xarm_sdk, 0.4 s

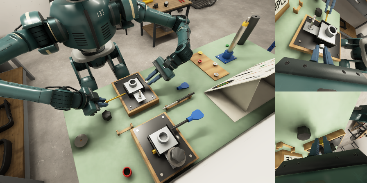R 389 -86 61, -17 58 -80, -98 1 21, 15. L 392 154 76, -15 -77 -62, -96 -3 27, 15. Base. Camera 782 -88 606, -55 25 -80, 47 88 -5
right.set_servo_cartesian([388.7, -86.1, 60.8, 165.4, 34.1, -98.8])
right.set_gripper_position(113)
left.set_servo_cartesian([392.3, 154.3, 76.4, 156.3, -47.0, -70.2])
left.set_gripper_position(114)
base.move(0.0, 0.0, 0.0)

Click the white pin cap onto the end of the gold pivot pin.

right.set_servo_cartesian([388.7, -86.2, 60.9, 165.4, 34.2, -98.8])
right.set_gripper_position(59)
left.set_servo_cartesian([392.6, 158.5, 60.5, 161.6, -48.6, -76.7])
left.set_gripper_position(59)
base.move(-0.2, 0.0, 0.0)
